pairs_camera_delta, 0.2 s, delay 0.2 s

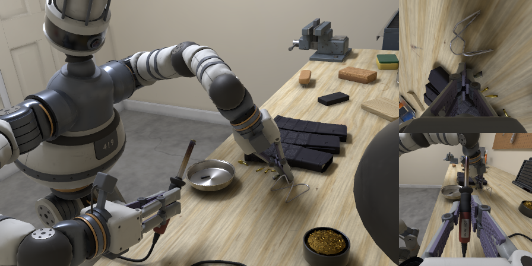R -60 118 721, 62 -19 76, 78 13 -61, 20. L 185 82 907, 57 70 43, -82 52 25, 0. Camera 499, -9 -90 -43

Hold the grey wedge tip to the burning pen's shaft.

R: position x=+0 y=+0 z=+0 grip=-20 | L: position x=-19 y=+2 z=+0 rotation rx=+0.1 ry=+1.6 rz=+0.7
